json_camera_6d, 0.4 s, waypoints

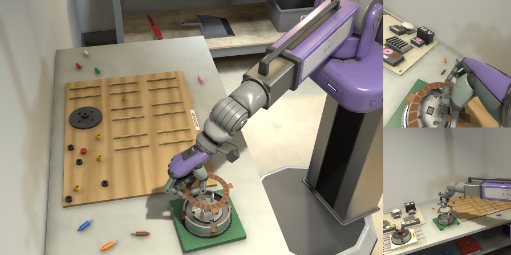R -12 168 1124, 4 87 50, -98 13 -15, 2, tips 17 31 104, 18 63 105, 7 33 70, -8 29 64, -17 31 56. Base. Camera 1847, 0 -74 -67
{"arm": {"position": [-0.012, 0.168, 1.124], "rotation": [0.192, 0.482, -0.855, -0.981, 0.129, -0.148], "gripper": 0.002, "thumb": [0.017, 0.031, 0.104], "index": [0.018, 0.063, 0.105], "middle": [0.007, 0.033, 0.070], "ring": [-0.008, 0.029, 0.064], "little": [-0.017, 0.031, 0.056]}, "base": [0.000, 0.000, 0.000]}

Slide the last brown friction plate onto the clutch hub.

{"arm": {"position": [-0.011, 0.183, 1.131], "rotation": [0.192, 0.484, -0.854, -0.981, 0.129, -0.147], "gripper": 0.000, "thumb": [0.016, 0.033, 0.102], "index": [0.020, 0.058, 0.102], "middle": [0.007, 0.033, 0.069], "ring": [-0.008, 0.029, 0.064], "little": [-0.016, 0.031, 0.058]}, "base": [0.000, 0.000, 0.000]}
